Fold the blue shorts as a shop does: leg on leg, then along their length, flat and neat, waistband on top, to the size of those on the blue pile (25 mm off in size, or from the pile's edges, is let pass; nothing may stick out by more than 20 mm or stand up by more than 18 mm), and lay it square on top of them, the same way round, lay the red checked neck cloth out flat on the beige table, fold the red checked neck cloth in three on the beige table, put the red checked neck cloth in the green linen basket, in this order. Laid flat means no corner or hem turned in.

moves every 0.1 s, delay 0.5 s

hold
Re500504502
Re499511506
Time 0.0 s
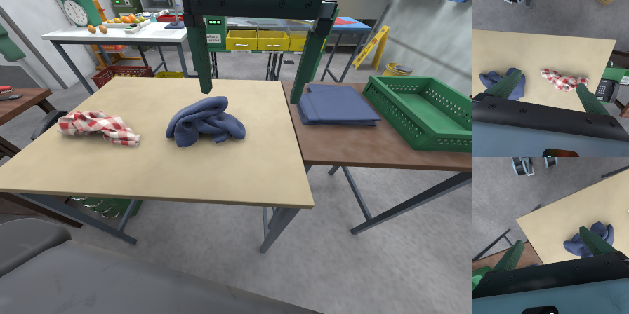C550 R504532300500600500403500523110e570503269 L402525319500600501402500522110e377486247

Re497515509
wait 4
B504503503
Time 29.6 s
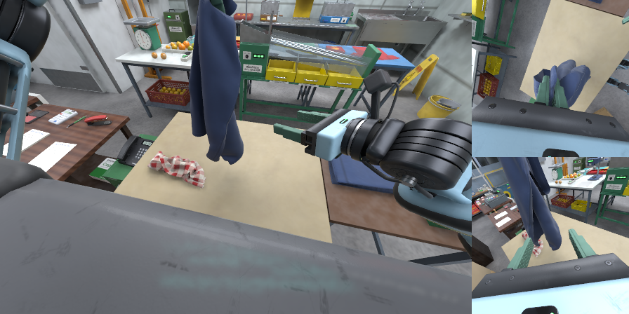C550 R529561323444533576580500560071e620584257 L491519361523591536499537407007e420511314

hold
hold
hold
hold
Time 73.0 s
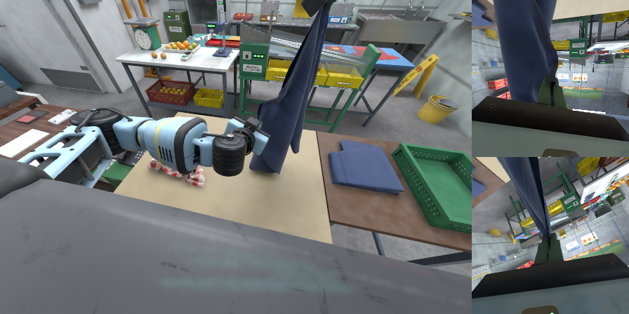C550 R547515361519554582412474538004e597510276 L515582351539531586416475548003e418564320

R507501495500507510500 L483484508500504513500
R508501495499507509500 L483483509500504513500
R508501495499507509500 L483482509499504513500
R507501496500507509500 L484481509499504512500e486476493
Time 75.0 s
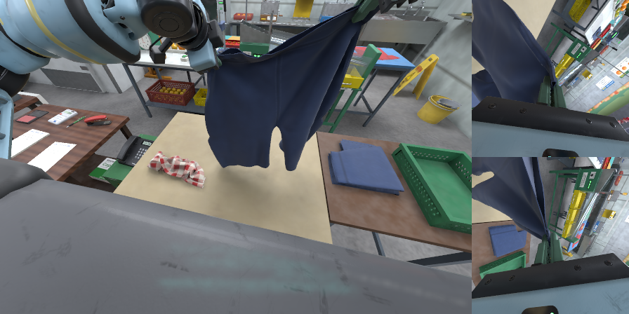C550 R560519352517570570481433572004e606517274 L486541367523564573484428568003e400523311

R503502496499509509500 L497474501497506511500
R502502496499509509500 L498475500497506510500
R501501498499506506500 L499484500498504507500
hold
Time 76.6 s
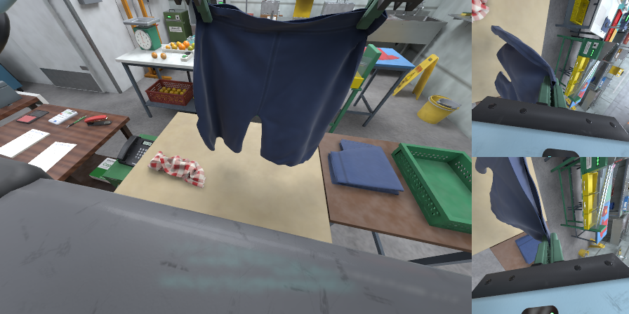C550 R563521349515577563518436574004e607518274 L483521368514577563518436574003e409510310

hold
hold
hold
hold
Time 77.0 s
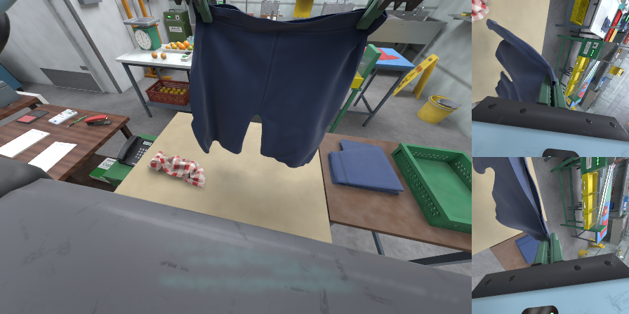C550 R563521349515577563518436574004e607518274 L483521368514577563518436574003e409510310

hold
hold
hold
hold
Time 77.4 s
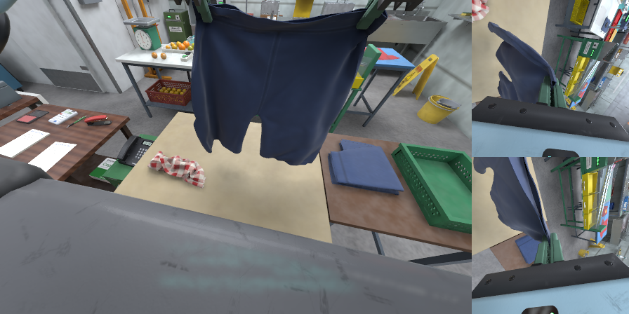C550 R563521349515577563518436574004e607518274 L483521368514577563518436574003e409510310

hold
hold
hold
hold
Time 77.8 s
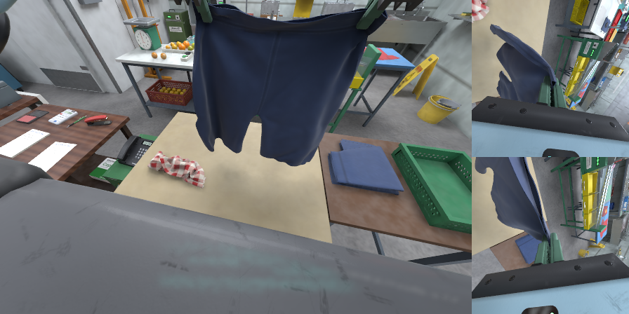C550 R563521349515577563518436574004e607518274 L483521368514577563518436574003e409510310

hold
hold
hold
hold
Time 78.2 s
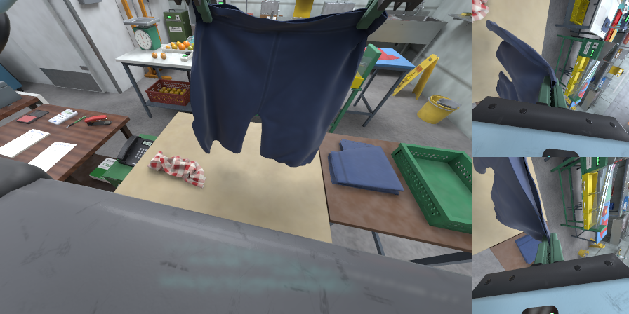C550 R563521349515577563518436574004e607518274 L483521368514577563518436574003e409510310

hold
hold
hold
hold
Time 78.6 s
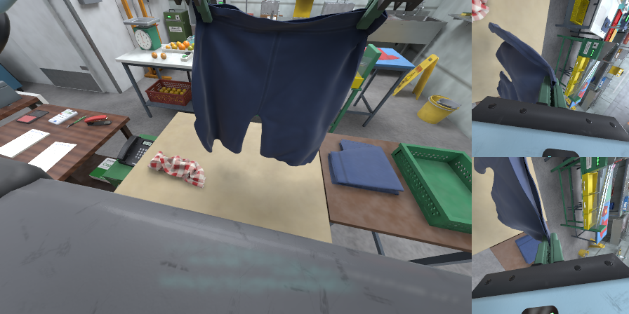C550 R563521349515577563518436574004e607518274 L483521368514577563518436574003e409510310

hold
hold
hold
hold
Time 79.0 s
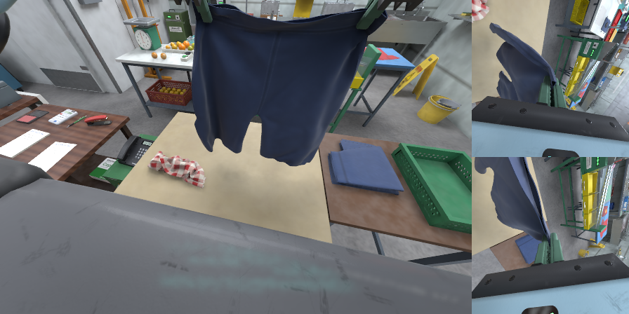C550 R563521349515577563518436574004e607518274 L483521368514577563518436574003e409510310

hold
hold
hold
hold
hold
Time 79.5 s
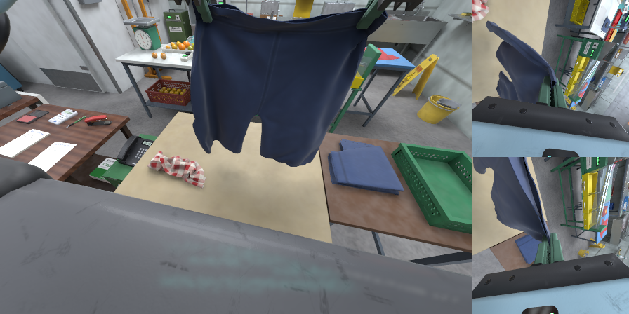C550 R563521349515577563518436574004e607518274 L483521368514577563518436574003e409510310

hold
hold
hold
hold
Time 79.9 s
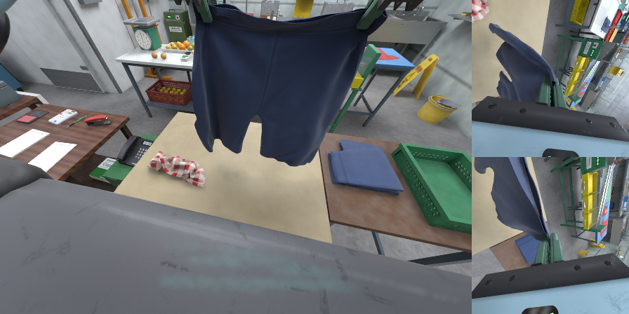C550 R563521349515577563518436574004e607518274 L483521368514577563518436574003e409510310

hold
hold
hold
hold
hold
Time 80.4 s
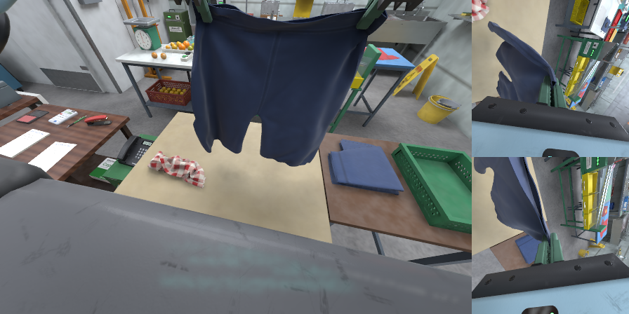C550 R563521349515577563518436574004e607518274 L483521368514577563518436574003e409510310

hold
hold
hold
hold
R499500501 L498500499 B500500498
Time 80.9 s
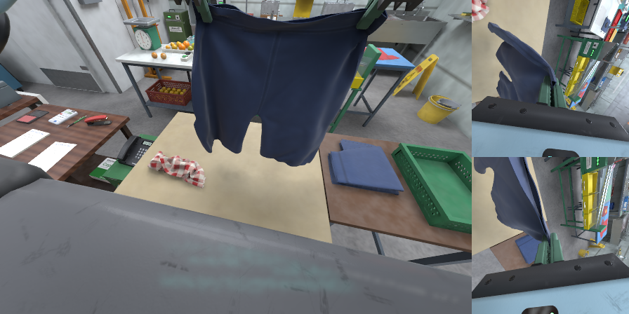C550 R563521349515577563518436574004e607518274 L483521368514577563518436574003e409510310

R497500501500499500500 L496500499500499500500 B500501496
R496500502 L494500499 B500501494
R494499503501498500500 L493499498500498500500 B500502492
R493499503501498500500 L492499498501498500500 B500502490
R492499503500498500500 L490499497501497500500e493496495 B501502489
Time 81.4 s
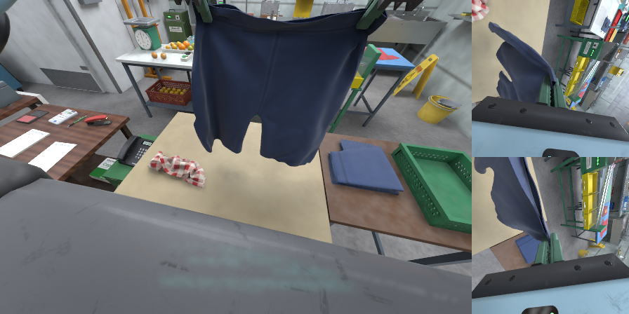C550 R563521349515577563518436574004e607518274 L483521368514577563518436574003e409510310

R491500504500497500500 L488500497500497500500 B501502487
R490500506500497500500 L488500497500497500500 B501503485
R488499506500497500500 L487500497500497501500 B500503483
R486499505500496500500 L485499495500497501500 B500503482
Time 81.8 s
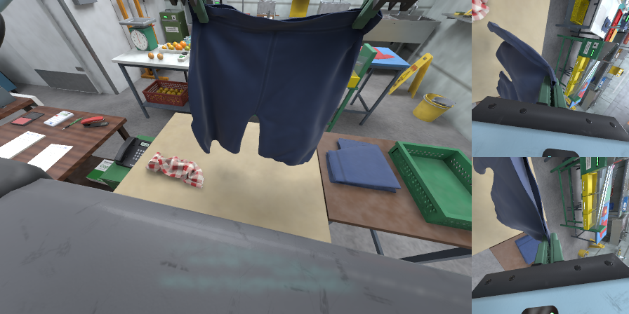C550 R560521350513576564516435574004e606518275 L480521367513576563516435575003e407511309

R486499505500496500500 L484499494500496500500 B500504481
R486500506500496500500 L484499494500496500500 B501504480
R484500507500496500500 L482500495500496500500 B501504478
R484500507500496500500 L482500495500495500500 B501504478
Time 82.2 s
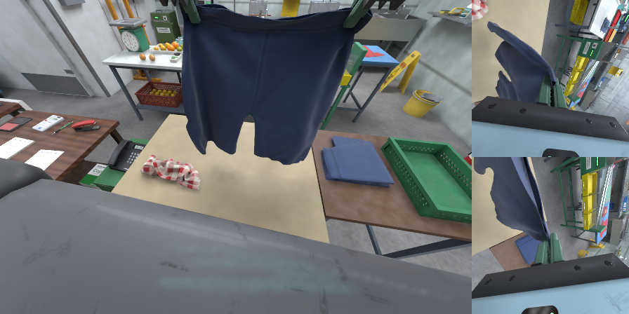C550 R556521352510576564512435575004e602518277 L475521366510576564513435575003e403510306

R483500506500496500500 L482500493500495500500 B501505477
R483499505501495500500 L482499491500495500500 B501505476
R482499505501495500500 L481499491500495500500 B501504475
R482500505500495500500 L481500492500495500500 B501504476
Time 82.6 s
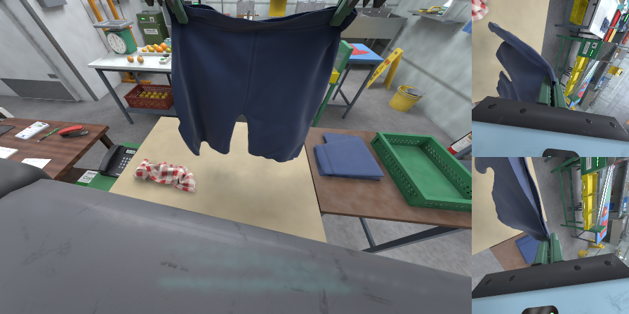C550 R550521355506577564508436576004e599518279 L468521363507576564508435576003e399511305

R482500505500495500500 L482500492500496501500 B501505476
R482500505500495500500 L481500491499495501500 B500505476
R481499504500495500500 L481499491500495500500 B500504476
R482499503500496500500 L482499490500495500500e489500491 B501504476
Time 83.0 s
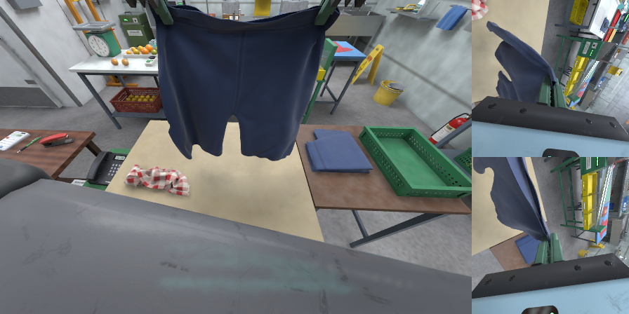C550 R542521358502576565502435576004e594517282 L460521360502576565502435576003e394512302

R484499503500496500500 L485499490500496500500e490498490 B501504477
R484500504500495500500 L485500491500496500500e492501493 B501504478
R483500503500496500500 L484500491500496500500e491504494 B501504479
R483499501501496500500 L485499491500496500500e492503494 B501504479
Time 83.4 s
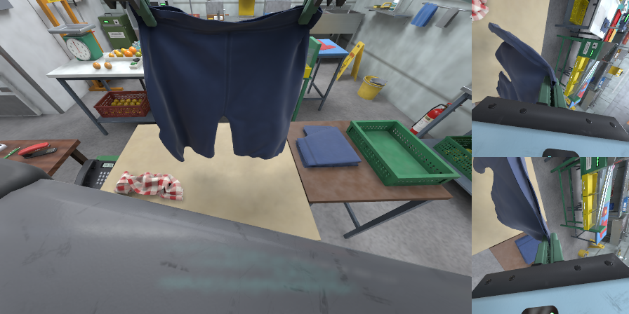C550 R534521360497576564497436576004e589517284 L452521356497576565497435576003e389513299

R485500502500496500500 L486500491500496501500e493500493 B500504480
R487500502500496500500 L488500492500496501500e493500493 B500504482
R488499501500497500500 L489499492500496500500e494502495 B501503484
R489498500501497500500 L490499492500497500500 B501503485
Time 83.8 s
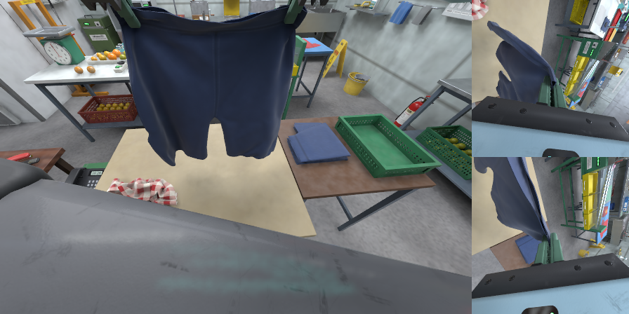C550 R527521361493577564492436576004e584517285 L445521352493576564492435576003e384514295

R490501501 L491501494499498500500 B500503487
R492501501500498500500 L492500494499498500500 B500502488
R492499500500498500500 L493499494500498500500 B500501490
R495498500 L496499496 B500501492
